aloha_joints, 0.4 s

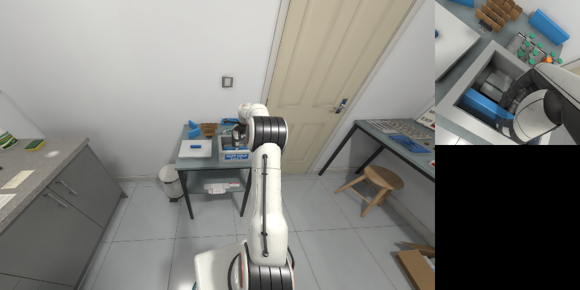R joints 18 40 74 -12 58 -23, 716 -184 91, -34 10 -93, 91 -19 -36, 17, tips 21 46 177, 34 85 178, 9 85 178, -14 61 79, -31 59 72. Torso joints 542. Base. Camera 24 134 757, 73 -20 -65, -26 -97 0
[0.320, 0.703, 1.292, -0.205, 1.016, -0.408, 0.13, 0.021, 0.046, 0.177, 0.034, 0.085, 0.178, 0.009, 0.085, 0.178, -0.014, 0.061, 0.079, -0.031, 0.059, 0.072, 0.542, 0.000, 0.000, 0.000]

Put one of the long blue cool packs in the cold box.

[0.315, 0.787, 1.133, -0.289, 1.210, -0.447, 0.19, 0.021, 0.042, 0.177, 0.034, 0.090, 0.178, 0.009, 0.090, 0.178, -0.014, 0.062, 0.079, -0.030, 0.059, 0.072, 0.542, 0.000, 0.000, 0.000]
